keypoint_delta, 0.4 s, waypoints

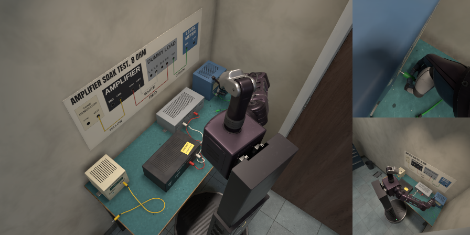R 255 1195 1143, -43 90 -10, 60 37 71, 1, tips 14 28 90, 15 47 92, 5 37 53, -8 36 47, -18 35 43. Base. Camera 1234, -1 78 63, 100 2 0

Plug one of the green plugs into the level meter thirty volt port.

R488500507502501504497498498t502518488i505481485m500500501r500499500l500500500 B500500500
